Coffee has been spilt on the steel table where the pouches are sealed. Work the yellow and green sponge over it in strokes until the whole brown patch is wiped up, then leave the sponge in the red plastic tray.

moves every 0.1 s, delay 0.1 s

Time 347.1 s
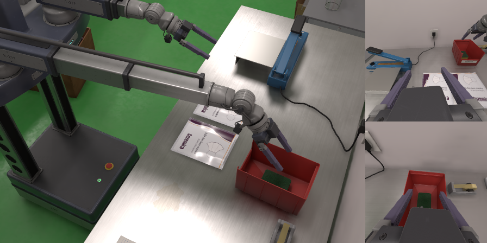C551 R579765423558574467450500413072e519719452 L527745533585542468464500407080e450719562

R500499500
hold
hold
hold
hold
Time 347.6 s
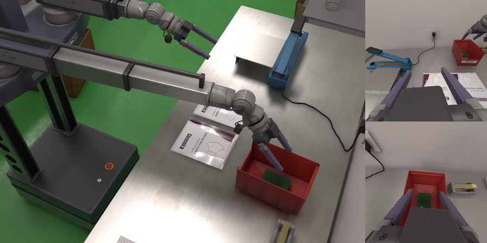C551 R579765423558574467450500413072e519719452 L527745533585542468464500407080e450719562

hold
hold
hold
hold
hold
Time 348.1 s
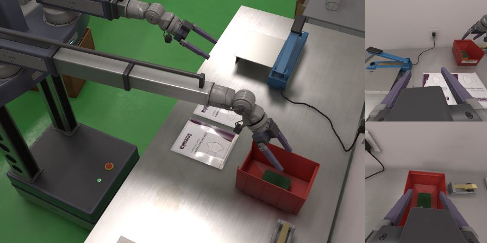C551 R579765423558574467450500413072e519719452 L527745533585542468464500407080e450719562

hold
hold
hold
hold
hold
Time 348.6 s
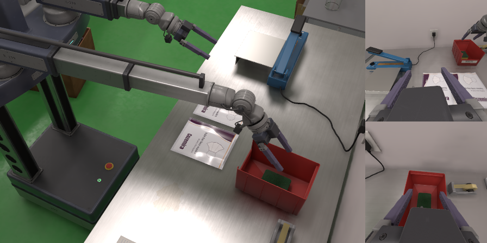C551 R579765423558574467450500413072e519719452 L527745533585542468464500407080e450719562

done
